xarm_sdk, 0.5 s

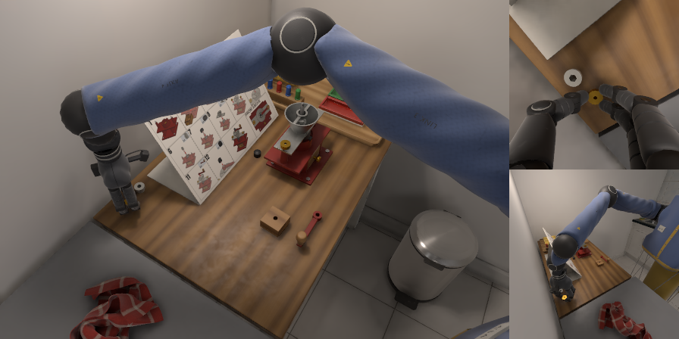R 900 206 24, 0 0 -100, -95 30 0, 17, tips 0 -21 176, 15 18 178, -15 20 178. Base. Camera 221 301 873, 51 -39 -77, -60 -80 0
arm.set_servo_cartesian([900.0, 206.2, 24.1, 179.8, -0.3, -107.7])
arm.set_gripper_position(94)
arm.move_thumb(0.0, -20.8, 176.5)
arm.move_index(15.2, 17.5, 177.7)
arm.move_middle(-15.2, 19.7, 178.1)
base.move(0.0, 0.0, 0.0)

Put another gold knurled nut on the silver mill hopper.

arm.set_servo_cartesian([899.6, 205.3, 73.6, 179.8, -0.2, -107.2])
arm.set_gripper_position(10)
arm.move_thumb(0.0, -15.3, 174.8)
arm.move_index(15.2, 13.2, 176.5)
arm.move_middle(-15.2, 14.9, 177.1)
